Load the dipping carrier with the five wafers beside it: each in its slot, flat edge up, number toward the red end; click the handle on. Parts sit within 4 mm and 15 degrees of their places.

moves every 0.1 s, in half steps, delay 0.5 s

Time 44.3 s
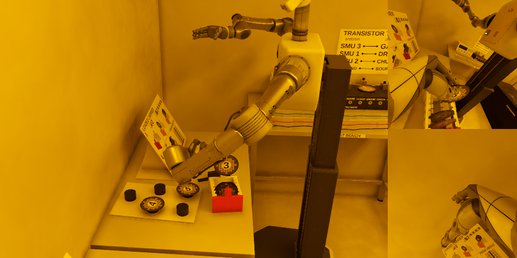C526 R509611746445508417416496554103t509490633i525612635m507613635r489613631e630619818 L521699589587548511511503401000t517461634i525448635m507447635r489454562e540631524

L502508502500498500500t497493498
L502522504500498502500t497493498
L504544504498496504500t497493498
L505568506498494504500t497494498
L505578506498494504500t497494498
L504572504498496504500t497494498
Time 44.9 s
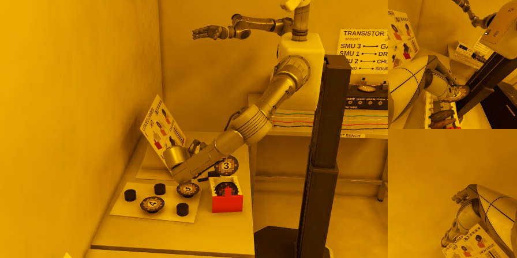C526 R509611746445508417416496554103t509490633i525612635m507613635r489613631e630619818 L521699589587548511511503401000t517461634i525447635m506447635r489454562e540632524

L502564502t497493498
L502556502t497493498
L502544500t497493498
L502530500t497494498
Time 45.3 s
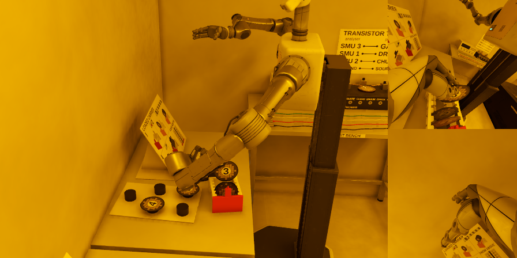C526 R509611746445508417416496554103t509490633i525612635m507613635r489613631e630619818 L521708590586549514514503401000t517460634i525447635m506447635r489454562e540637525

L504516500t497494498
L504506500t497494498
Lt497494498
Lt497494498
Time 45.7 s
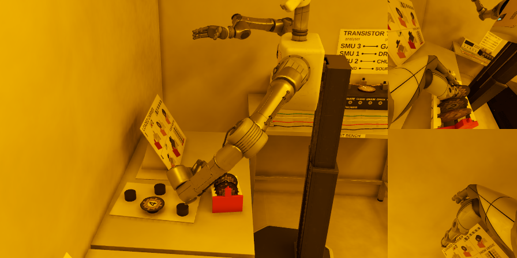C526 R509611746445508417416496554103t509490633i525612635m507613635r489613631e630619818 L521723591585550515516502401000t517460634i525447635m506447635r489454562e539646529

Lt497494498
Lt497494498
Lt497494498
Lt497494498
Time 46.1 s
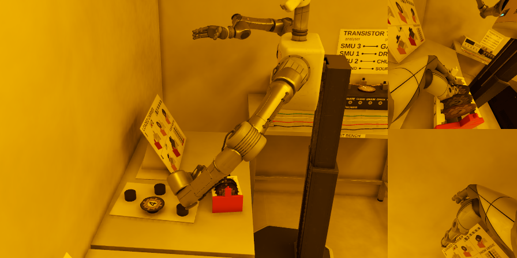C526 R509611746445508417416496554103t509490633i525612635m507613635r489613631e630619818 L521727590585551515516502401000t517460634i525447635m506447635r489454562e538649530

Lt497494498
Lt498495498
L502500500t499498500i500501500m500501500
L502502500t500501500i500499500m500499500
hold
L502500502t500501500i500499500m500499500
Lt500502500i501495501m500498500
L502498502t500503500i501494501m500497500
L496492500t500503500i501491501m500497500
L490484499t500503499i501491501
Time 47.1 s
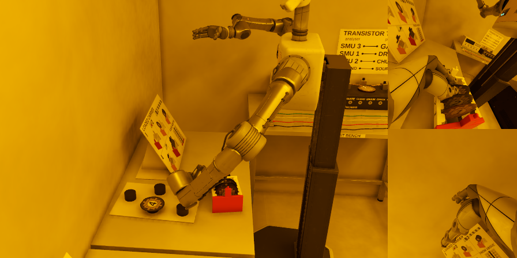C526 R509611746445508417416496554103t509490633i525612635m507613635r489613631e630619818 L521727590585551515516502401000t517461634i525447635m506447635r489454562e538649530

L482460498i501495500
L476436498t500499500i500497499m500496500r500501504
L468434497495500507500i500498499m500495500r500501506
L459446496489500513500t500500501i500496500m500494500r500501506
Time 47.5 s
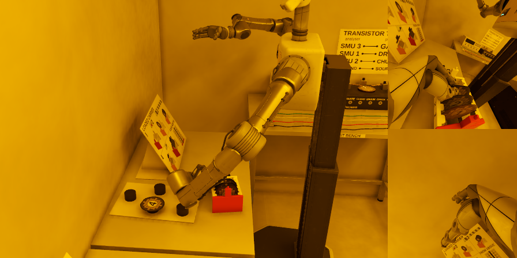C526 R509611746445508417416496554103t509490633i525612635m507613635r489613631e630619818 L521727591585551514516502401002t516463634i525447635m506444635r489454562e538649530

L447470495484500520500t499504500i500493500m500492500r500501505
L437494494478502526500t499508500i500491500m500491500r500501504
L431508496474504528500t499506500i500492500m500492500
L431510496472506529500t500503500
